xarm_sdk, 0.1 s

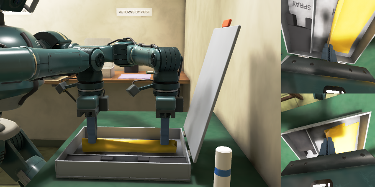R 388 -53 50, 0 0 -100, -32 95 0, 2. L 570 5 51, 0 -1 -100, -31 95 0, 2. Base. Camera 777 -673 314, -37 91 -20, 93 38 0
right.set_servo_cartesian([387.8, -53.4, 49.9, 180.0, 0.2, -161.2])
right.set_gripper_position(17)
left.set_servo_cartesian([569.7, 5.2, 50.6, -179.7, -0.2, -161.9])
left.set_gripper_position(17)
base.move(0.0, 0.0, 0.0)

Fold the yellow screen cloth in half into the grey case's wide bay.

right.set_servo_cartesian([393.5, -69.8, 30.6, 180.1, 0.1, -161.3])
right.set_gripper_position(0)
left.set_servo_cartesian([575.9, -10.3, 31.9, -179.6, 0.1, -161.9])
left.set_gripper_position(0)
base.move(0.0, 0.2, 0.0)
